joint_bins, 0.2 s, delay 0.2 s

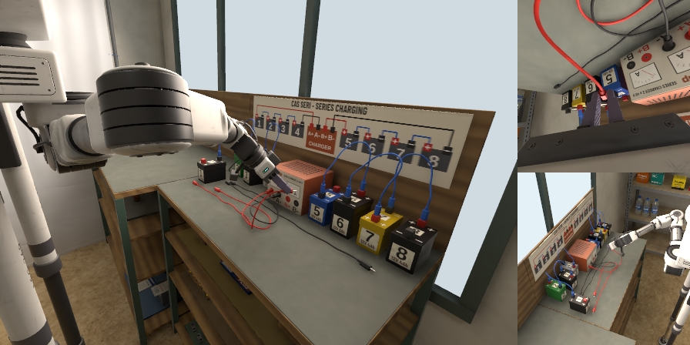R joints 84 106 -94 135 52 -70 -90, 706 -176 134, 62 -33 -71, 46 89 -1, 13. Torso joints 657. Base. Camera 236 -636 410, 59 74 -33, 79 -61 4

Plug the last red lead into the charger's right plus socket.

123 120 116 125 115 148 112 0 128 128 128 128
